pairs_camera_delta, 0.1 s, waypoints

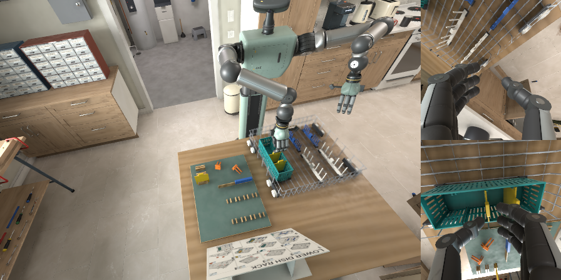R 372 40 1046, 7 75 66, 22 63 -74, 20, tips 0 -20 145, 23 18 147, 0 18 147, -23 18 147. L 724 -168 1010, 12 84 53, 61 -48 63, 35, tips 0 27 145, 23 -26 146, 0 -26 146, -23 -26 147. Base. Camera 1014, -10 -66 -75

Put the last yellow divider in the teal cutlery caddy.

R: position x=-24 y=+6 z=-2 rotation rx=+0.0 ry=+0.0 rz=+0.0 grip=+2 thumb thumb_x=+0 thumb_y=-1 thumb_z=+0 index index_x=+0 index_y=+0 index_z=-1 middle middle_x=+0 middle_y=+0 middle_z=-1 ring ring_x=+0 ring_y=+1 ring_z=+0 | L: position x=+0 y=+0 z=+0 rotation rx=+0.2 ry=+0.3 rz=+0.2 grip=+1 thumb thumb_x=+0 thumb_y=+0 thumb_z=+0 index index_x=+0 index_y=+0 index_z=+0 middle middle_x=+0 middle_y=+0 middle_z=+0 ring ring_x=+0 ring_y=+0 ring_z=+0 | base forward=+0 left=+0 turn_left=+0.0
